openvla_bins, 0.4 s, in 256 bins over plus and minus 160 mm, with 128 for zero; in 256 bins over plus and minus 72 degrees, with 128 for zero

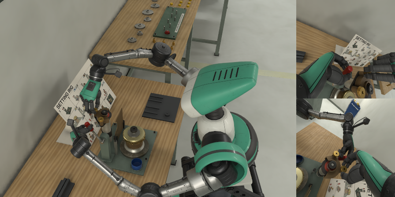R -241 47 1450, 0 73 68, -43 62 -66, 18, tips 14 30 124, 24 64 125, 7 64 125, -10 40 62, -21 39 55. L -269 127 1432, 41 -36 84, 83 -22 -50, 16, tips 15 -31 124, 23 -62 125, 6 -62 125, -10 -43 56, -22 -42 51. Base. Camera 1321, 1 -74 -67

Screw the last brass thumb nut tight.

129 129 128 127 188 183 8 129 129 128 128 128 128 127 127 128 128 129 126 128 129 126 128 128 128 128 128 128 4 128 128 128 128 128 128 128 128 128 128 128 128 128 128 128 128 128 128
